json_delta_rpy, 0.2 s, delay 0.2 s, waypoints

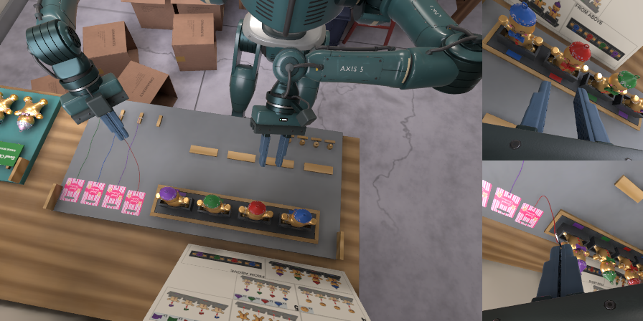R 517 -335 213, 33 28 -90, -72 70 -4, 1. L 514 11 191, 67 0 -74, 24 -95 21, 28. Base. Camera 733 -22 746, -35 -6 -94, -17 98 1

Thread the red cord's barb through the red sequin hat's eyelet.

{"right": {"position": {"x": 62.5, "y": 8.7, "z": 42.1}, "rotation": {"roll": 4.8, "pitch": -2.4, "yaw": -16.2}, "grip": 0.00}, "left": {"position": {"x": 1.5, "y": -1.3, "z": -0.1}, "rotation": {"roll": -13.9, "pitch": -0.9, "yaw": 15.2}}, "base": {"forward": 0.3, "left": 0.5, "turn_left": 0.0}}
